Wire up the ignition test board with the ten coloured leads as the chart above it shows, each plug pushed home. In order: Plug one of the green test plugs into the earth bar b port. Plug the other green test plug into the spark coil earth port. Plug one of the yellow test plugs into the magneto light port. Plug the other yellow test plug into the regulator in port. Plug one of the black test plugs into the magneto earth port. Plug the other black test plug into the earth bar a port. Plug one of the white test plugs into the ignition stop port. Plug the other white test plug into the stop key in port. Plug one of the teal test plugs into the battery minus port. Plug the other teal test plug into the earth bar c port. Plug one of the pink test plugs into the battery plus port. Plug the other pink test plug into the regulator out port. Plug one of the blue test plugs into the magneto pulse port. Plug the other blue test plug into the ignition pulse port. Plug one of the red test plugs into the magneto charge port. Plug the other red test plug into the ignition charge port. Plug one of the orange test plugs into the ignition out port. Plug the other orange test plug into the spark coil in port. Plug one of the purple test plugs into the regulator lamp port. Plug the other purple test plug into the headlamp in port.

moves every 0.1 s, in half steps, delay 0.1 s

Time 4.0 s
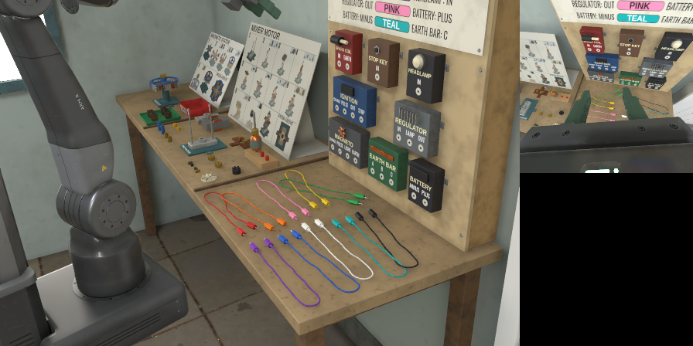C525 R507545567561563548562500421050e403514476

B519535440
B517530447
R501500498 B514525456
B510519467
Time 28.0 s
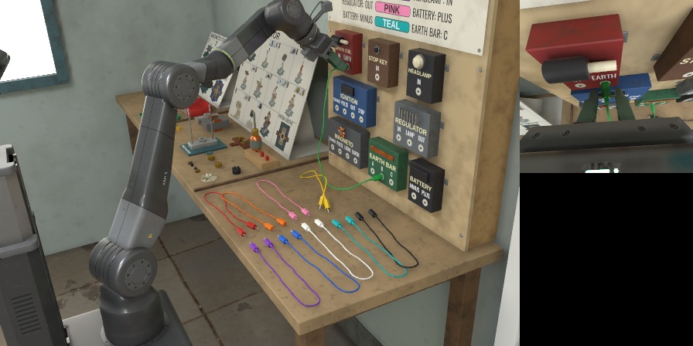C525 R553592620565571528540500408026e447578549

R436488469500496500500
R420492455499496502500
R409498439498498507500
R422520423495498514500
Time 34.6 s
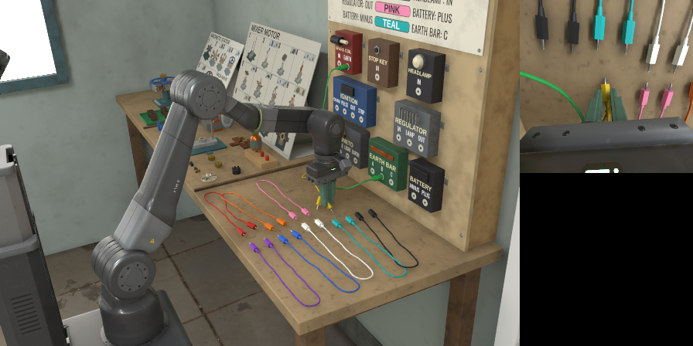C525 R539679583500600501415500447012e462584547

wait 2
R492472500498488501500
R480446503495476497500
R457440509492462494500
R436452515489454490500
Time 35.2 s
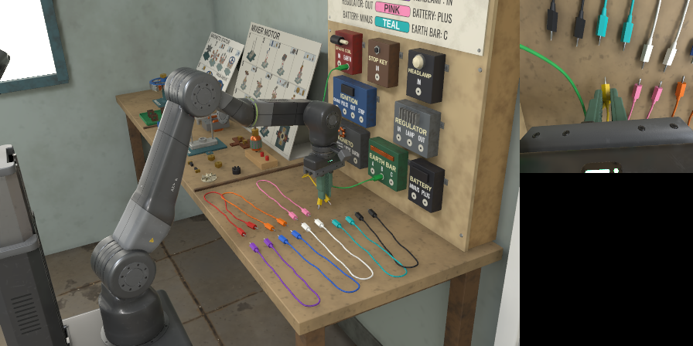C525 R536672584501600499422500437012e459582546

R418468520488452485500
R411482524487450481500
R417490532489450480500
R432492541490452480500
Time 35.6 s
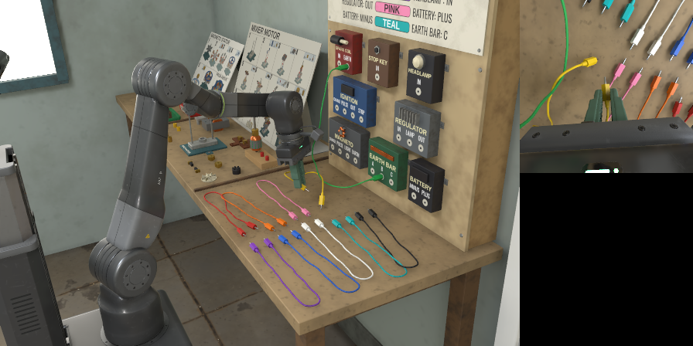C525 R519666589516598492451500413012e443574543

R453492550492452479500
R472490559494452477500
R492488572496454476500
R513486581498452476500
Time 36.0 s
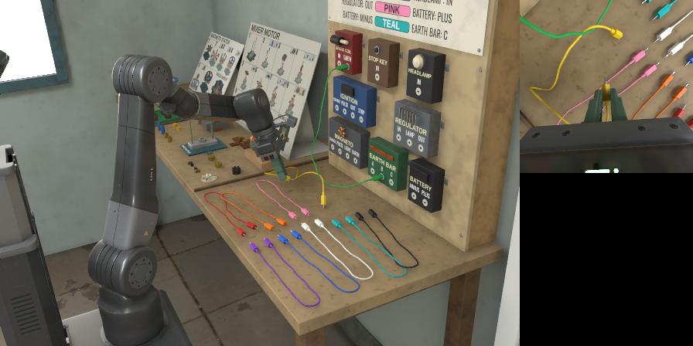C525 R510664601535594495486500401012e433572542

R540486580502452477500
R566484571505452478500
R595486547506456482500
R613490520505462486500
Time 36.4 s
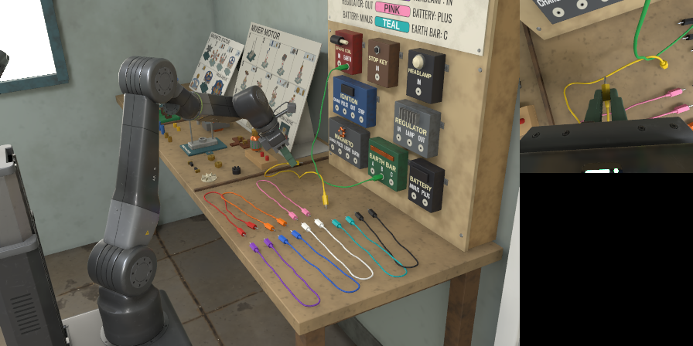C525 R521661618549587511523500403012e435574548

R611492496504474493500
R592494482503484495500
R569496480501490498500
R547496481502494499500
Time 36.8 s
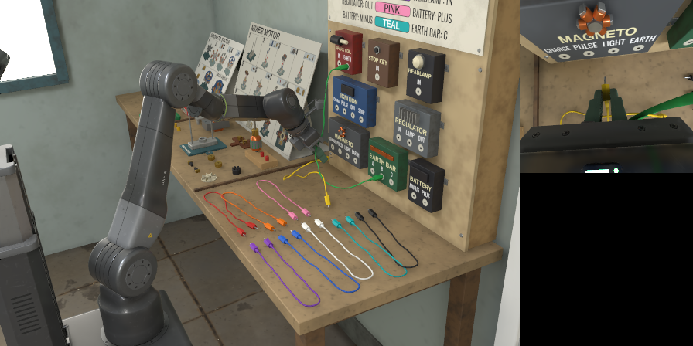C525 R542660618550584522540500408012e445578550

R524498489
R507498494
R499498498499500498500
hold
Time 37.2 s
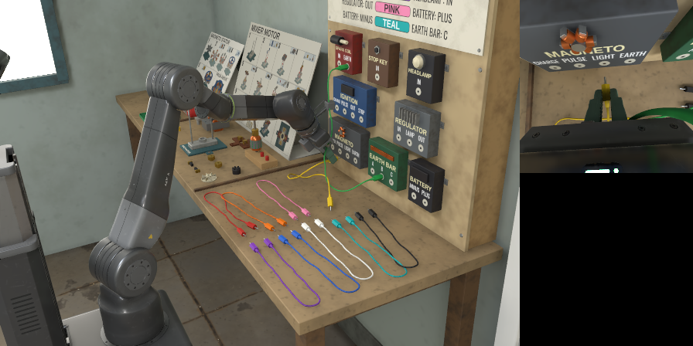C525 R547660616550584523542500409012e449579550

hold
R499498498
R504498499
R507498502
R509498504
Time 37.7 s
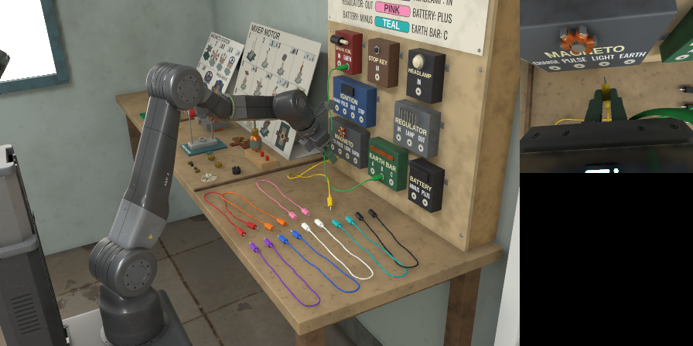C525 R548660616550583523542500409012e449579550

R509498504
R509498502
R509496502
R509498502
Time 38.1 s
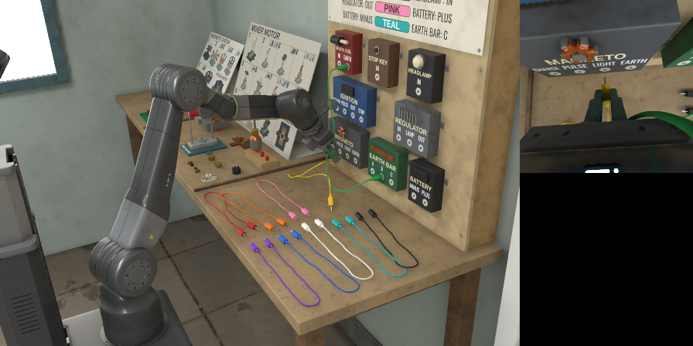C525 R550660617550583523542500409012e451580552

R509498504
R509498504
R509498502
R509498502
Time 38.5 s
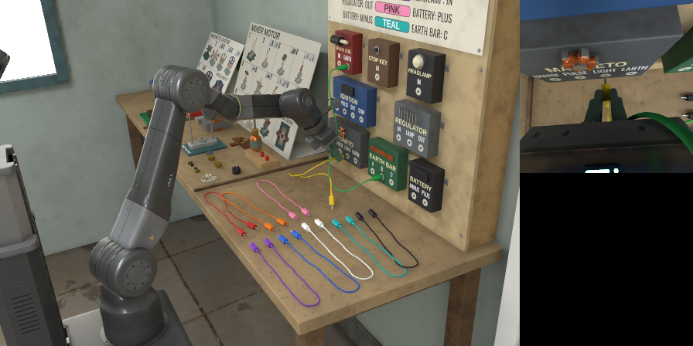C525 R552660618550583523542500409012e452582553

R507498502
R505498503
hold
R502500501
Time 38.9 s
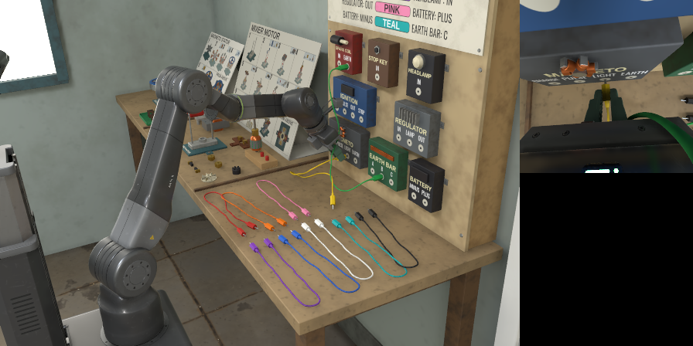C525 R554660619550583523542500409012e453583554

hold
hold
hold
R502498501
R507498502
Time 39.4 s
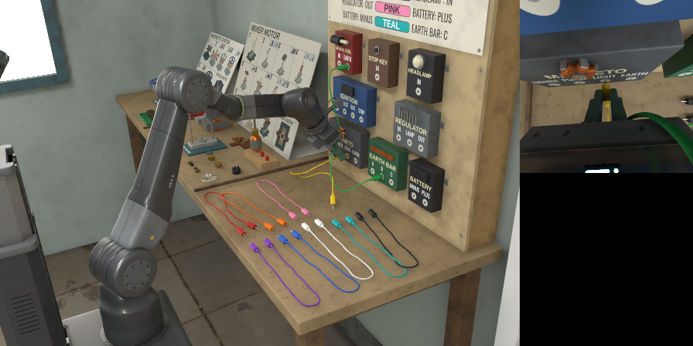C525 R554660619550583523542500409012e454583554

R509500504
R512500505501500498500
R515500509
R517500510
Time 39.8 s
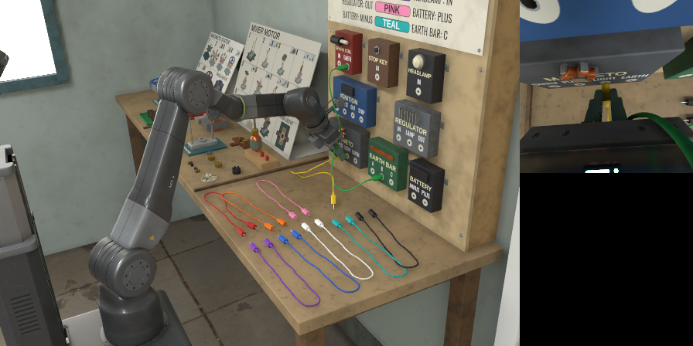C525 R555660619550584523542500409012e454583555

R519500509
R521500509503498495500
R523500510
hold
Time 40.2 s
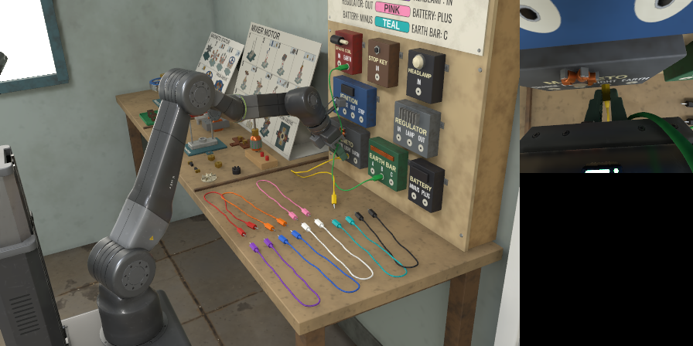C525 R555660620550584522542500409012e455584555

hold
R512500507503500497500
R502500501501500498500
R498498501
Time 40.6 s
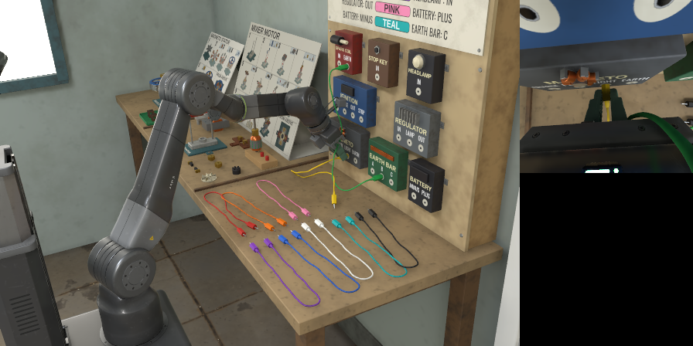C525 R555660620550584523542500409012e455584555

R498498499501500498514
hold
hold
hold
